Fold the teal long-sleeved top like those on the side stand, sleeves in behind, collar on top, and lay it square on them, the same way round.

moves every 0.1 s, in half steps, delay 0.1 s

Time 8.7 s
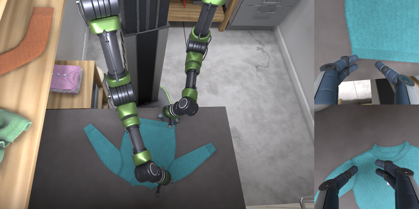C565 R521780278500600500401500514040t500471646i512528646m488528646e475704360 L533780357500600500401500514039t500529645i512472647m488472647e564714440

R508548499 L507548498
R508548499500498500500 L506550499500498500500
R508544499 L506546499
R506538502 L504538501
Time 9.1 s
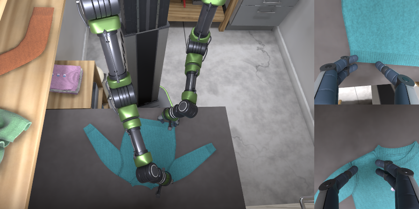C565 R523787278500600500401500514040t500471646i512528646m488528646e476702356 L534787357500600500401500514039t500529645i512472647m488472647e563714438

R504524501 L503524502
hold
hold
hold
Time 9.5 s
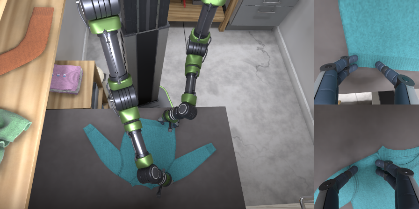C565 R523792277500600500401500513040t500471646i512528646m488528646e478700353 L534792356500600500401500513039t500529645i512472647m488472647e563714437

R500498503
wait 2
R500500503 L500502500
R499502502 L500504500
R499504502 L500506500
R499504502 L500506503
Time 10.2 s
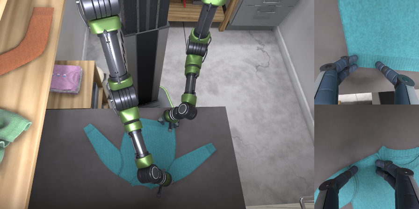C565 R524792278500600500401500513040t500471646i512528646m488528646e478700353 L534792357500600500401500513039t500529645i512472647m488472647e563714437

hold
hold
hold
hold
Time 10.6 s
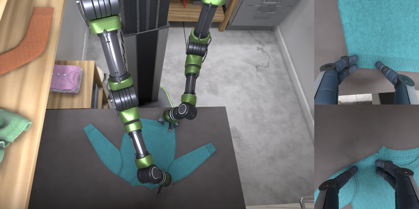C565 R524792277500600500401500513040t500471645i512528646m488528646e478699353 L534793357500600500401500513039t500529645i512472646m488472646e563714437

Rt500504499i500497500m500497500 L499502502t500496499i500503499m500503499
Rt500514496i500490498m500490498 Lt500487496i500510498m500510498
Rt500522492i500483495m500483495 Lt500479493i500516496m500516496
Rt500522492i500482495m500482495 Lt500480493i500517496m500517496
Rt500517493i500484495m500484495 Lt500481493i500517495m500516495
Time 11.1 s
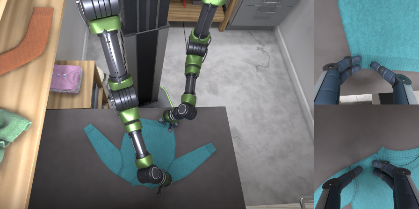C565 R523793277500600500401500513014t500486641i512517644m488517644e478699353 L534793357500600500401500513015t500515641i512482644m488482644e563714437

Rt500486506i500508504m500508504 L500500503t500492498i500509498m500509498
Rt500484508i500510505m500510505 L500500503t500500502i500502501m500502501
Lt500505505i500498503m500498503
R500500503t500499502i500500501m500500501 Lt500506504i500497502
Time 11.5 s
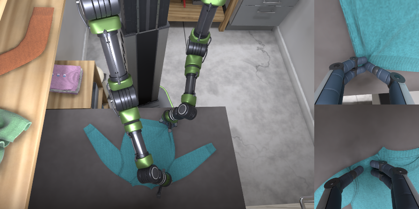C565 R524793277500600500401500513018t500482644i512517645m488517645e478699353 L534793357500600500401500513000t500505639i512492642m488492642e563714437

Rt500509497i500494498m500494498 Lt500508504i500495502m500495502
Rt500516494i500489496m500489496 L500500500t500510504i500492503m500492503
Ri500490497m500490497 Lt500510504i500492503m500492503
Rt500505498i500495499m500495499 Lt500510503i500493502m500492502
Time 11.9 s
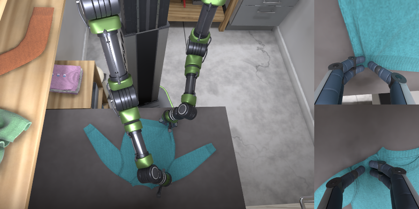C565 R524793278500600500401500513003t500491641i512511644m488511644e478699353 L534793357500600500401500513008t500512643i512487645m488487645e563714437

Rt500498502i500500501m500500501 Lt500509503i500494502m500493502
Rt500495504i500502502m500502502 Lt500504502i500498501m500497501
Rt500495503i500503502m500503502 Lt500496499i500504499m500504499
R499498502t500494503i500504502m500505502 Lt500489496i500510497m500510497
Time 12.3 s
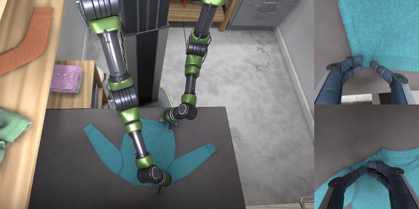C565 R524793278500600500401500513001t500491642i512510644m488509644e478699353 L534793356500600500401500513015t500516645i512483646m488483646e563714437

Rt500493502i500505502m500506502 Lt500484493i500514495m500513495
Rt500494502i500506502 Lt500489495i500510496m500510497
Rt500495502i500506502m500505502 Lt500497499i500504499m500504499
Rt500495502i500506502m500505502 Lt500502502i500499501m500499501
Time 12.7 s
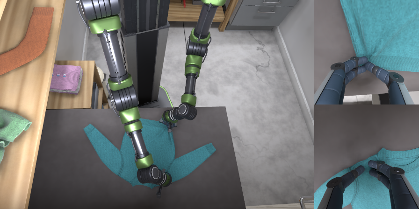C565 R524793277500600500401500513010t500486644i512513645m488513645e478699353 L534793356500600500401500513000t500504640i512494643m488494643e563714437

Rt500497501i500504501m500504501 Lt500503503
Rt500506498i500496499m500496499 Lt500502502i500499501m500499501
Rt500514494i500489496m500490496 Li500499501
Rt500519491i500485494m500485494 Lt500502502i500498502m500498502
Rt500518490i500484493m500484493 Lt500501501i500500501m500500501
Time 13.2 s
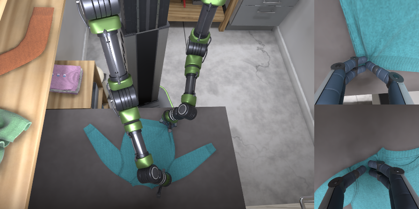C565 R523793278500600500401500513000t500497640i512506643m488507643e478699353 L534793356500600500401500513000t500506642i512492644m488492644e563714437

Rt500516491i500485494m500485494 Lt500496499i500504499m500504499
Rt500512493i500488495m500488495 Lt500492496i500508497m500508497
Rt500516490i500485493m500485493 Lt500484491i500514494m500514494
Rt500518489i500484492m500484492 Lt500477485i500520490m500520490
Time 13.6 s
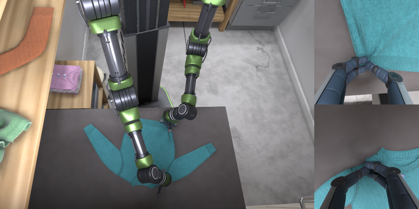C565 R524793277500600500401500513000t500499639i512503643m488503643e478699353 L534793356500600500401500513000t500504642i512495644m488495644e563714437

Rt500519488 Lt500478485i500519489
Ri500484491m500484491 Lm500518490
Rm500483491 Lt500480487i500518490m500518490
Ri500484491
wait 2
R500490503 L500492503
R500482503t500517489 L500484503
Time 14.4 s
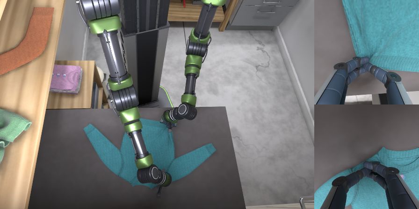C565 R524793277500600500401500513000t500501639i512501642m488501642e478699353 L534793356500600500401500513000t500500640i512498643m488497643e563714437

R500472503 L500474503
R500466503t500490507i500505504m500505504 L499466502
R499460502t500492507i500503504m500503504 L499460502m500518490
R499460502 L499460502
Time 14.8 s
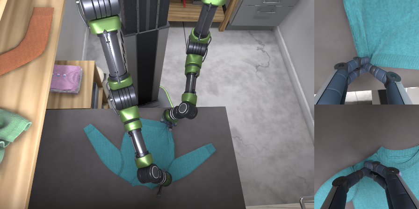C565 R524789277500600500401500513000t500499641i512503644m488503644e477701355 L534789357500600500401500513000t500499640i512499643m488498643e563714438

R499468502t500497502i500500501m500500501 L499470502
Rt500504499i500495498m500494498
Rt500499500i500499499m500498499
Rt500498501
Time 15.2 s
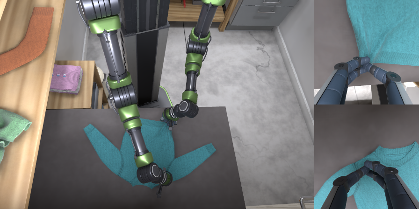C565 R524785277500600500401500513000t500499643i512503646m488503646e476702357 L534785357500600500401500513000t500499640i512499643m488498643e563714439

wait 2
Rt500498501m500499500
Rt500497501i500501500m500500499
R500500503t500494501i500503500m500503500
R499502504t500491502i500507501m500507500
R499504504t500485502i500513501m500512501
R499506504t500491502i500509501m500508501
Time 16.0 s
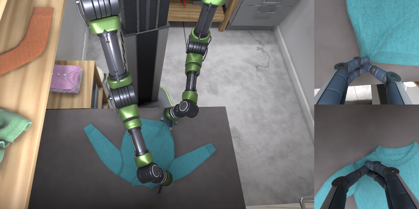C565 R524785278500600500401500513000t500492644i512507646m488507646e476702357 L534785356500600500401500513000t500499640i512499643m488498643e563714439

R499506504t500490501i500510501m500510501
R499506504i500506500m500506500
R499506504t500493500i500507500m500507500
R499506504m500505500
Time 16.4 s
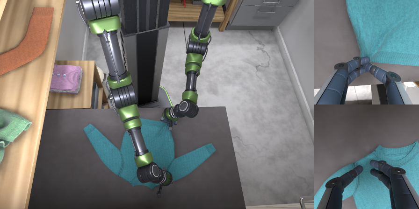C565 R523786278500600500401500513018t500482645i512517647m488516647e476702357 L534785356500600500401500513000t500499640i512499643m488498643e563714439

R499506504t500495500i500505500m500506500
R499504504t500495500i500505500m500505500
R499504504t500495500i500505500m500505500
R499504504t500495500i500505500m500505500
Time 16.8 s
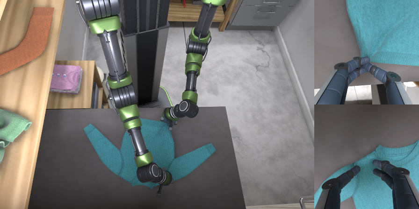C565 R523787278500600500401500513030t500476645i512523647m488523647e476702357 L534785356500600500401500513000t500499640i512499643m488498643e563714439

R501506506t500495500i500505500m500505500
R501506506t500495500i500505500m500505500
R501506506t500495500i500505500m500505500
R499506504t500496500i500505500m500505500
